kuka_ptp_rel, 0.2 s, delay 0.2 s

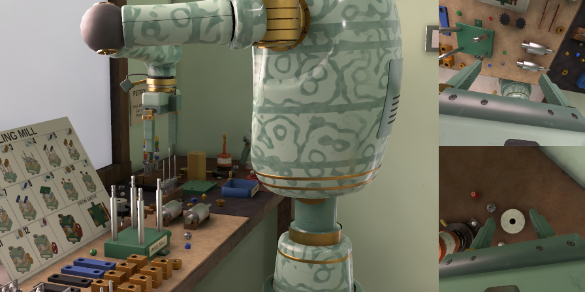R joints 9 79 -49 87 45 -34 -97, 365 -599 38, 42 -27 -87, -54 -84 0, 66. L joints 91 35 -102 124 109 -96 120, 346 118 220, 1 1 -100, 2 -100 -1, 110. Torso joints 412. Base. Camera -320 1424 491, 36 -91 -19, -93 -37 1

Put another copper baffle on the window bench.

R: PTP_REL {A1 1.02, A2 6.27, A3 1.15, A4 6.65, A5 5.13, A6 -3.01, A7 0.96}
R: GRIP(68.9)
